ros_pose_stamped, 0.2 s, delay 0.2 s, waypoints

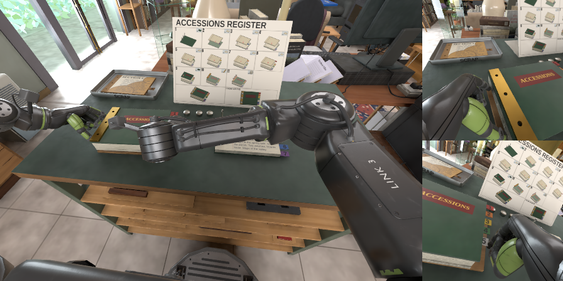R 428 164 30, 20 19 -96, 97 -17 17, 0, tips 21 44 80, 17 49 125, 6 44 75, -10 40 66, -20 34 61. L 444 407 32, 4 -61 -79, -100 -8 1, 61, tips 10 5 124, 13 -98 125, 6 -44 74, -10 -40 66, -22 -39 59. Base. Head 7 49. Camera 99 13 427, 65 8 -75, 12 -99 0
right_pose: {position: {x: 0.4278, y: 0.1642, z: 0.0299}, orientation: {x: -0.753, y: -0.642, z: -0.141, w: 0.008}}
right_gripper: {position: 0.0000}
right_thumb: {thumb_x: 0.0211, thumb_y: 0.0441, thumb_z: 0.0802}
right_index: {index_x: 0.0170, index_y: 0.0490, index_z: 0.1249}
right_middle: {middle_x: 0.0060, middle_y: 0.0436, middle_z: 0.0746}
right_ring: {ring_x: -0.0103, ring_y: 0.0399, ring_z: 0.0659}
right_little: {little_x: -0.0205, little_y: 0.0343, little_z: 0.0608}
left_pose: {position: {x: 0.4435, y: 0.4074, z: 0.0318}, orientation: {x: 0.695, y: -0.642, z: 0.233, w: 0.225}}
left_gripper: {position: 0.0608}
left_thumb: {thumb_x: 0.0104, thumb_y: 0.0047, thumb_z: 0.1240}
left_index: {index_x: 0.0129, index_y: -0.0985, index_z: 0.1249}
left_middle: {middle_x: 0.0060, middle_y: -0.0438, middle_z: 0.0743}
left_ring: {ring_x: -0.0103, ring_y: -0.0398, ring_z: 0.0657}
left_little: {little_x: -0.0216, little_y: -0.0394, little_z: 0.0593}
base: {forward: 0.0000, left: 0.0000, turn_left: 0.000}
head: {pan: 0.120, tilt: 0.852}

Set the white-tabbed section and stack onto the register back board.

right_pose: {position: {x: 0.4270, y: 0.1675, z: 0.0309}, orientation: {x: -0.752, y: -0.643, z: -0.147, w: 0.008}}
right_thumb: {thumb_x: 0.0210, thumb_y: 0.0439, thumb_z: 0.0799}
right_index: {index_x: 0.0173, index_y: 0.0487, index_z: 0.1246}
right_middle: {middle_x: 0.0058, middle_y: 0.0431, middle_z: 0.0740}
right_ring: {ring_x: -0.0101, ring_y: 0.0401, ring_z: 0.0663}
right_little: {little_x: -0.0202, little_y: 0.0342, little_z: 0.0608}
left_pose: {position: {x: 0.4433, y: 0.4027, z: 0.0310}, orientation: {x: 0.693, y: -0.642, z: 0.236, w: 0.227}}
left_gripper: {position: 0.0605}
left_thumb: {thumb_x: 0.0168, thumb_y: 0.0046, thumb_z: 0.1250}
left_index: {index_x: 0.0150, index_y: -0.0974, index_z: 0.1252}
left_middle: {middle_x: 0.0060, middle_y: -0.0438, middle_z: 0.0744}
left_ring: {ring_x: -0.0095, ring_y: -0.0398, ring_z: 0.0654}
left_little: {little_x: -0.0212, little_y: -0.0394, little_z: 0.0586}
base: {forward: 0.0000, left: 0.0001, turn_left: 0.000}
